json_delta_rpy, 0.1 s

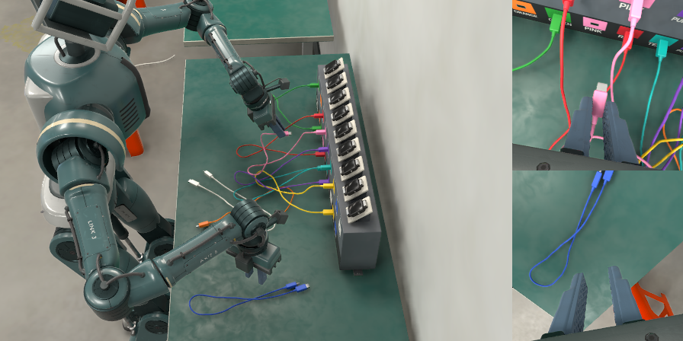R 405 -371 177, 4 6 -100, 83 -56 0, 24. L 489 168 105, 46 1 -89, 0 -100 -1, 13. Base. Camera 408 -1256 1427, 0 69 -72, 100 -3 -2

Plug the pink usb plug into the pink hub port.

{"left": {"position": {"x": 9.1, "y": 5.6, "z": -13.7}, "rotation": {"roll": -0.6, "pitch": 0.0, "yaw": 0.0}, "grip": 0.00}}
